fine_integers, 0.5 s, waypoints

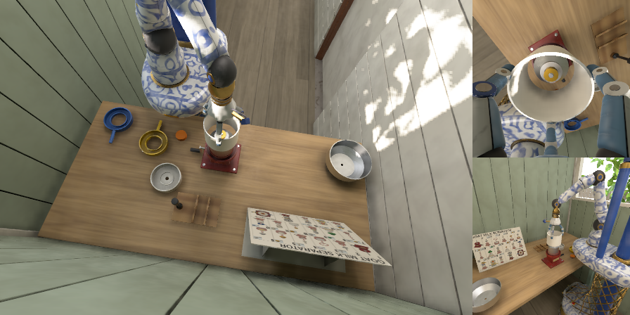R 302 266 285, 0 0 -100, 54 -84 0, 122, tips 0 -70 148, 59 34 148, -60 34 148. Base. Camera 693 341 942, -39 -1 -92, -16 98 6
30232,26623,28461,30136,8846,-67,12166,0,-6962,14772,5892,3373,14848,-5999,3405,14808,0,0,0

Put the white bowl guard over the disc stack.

30173,26572,20608,30147,8858,-43,10634,0,-5166,14974,3684,1992,14950,-3600,1818,14909,3,-7,0
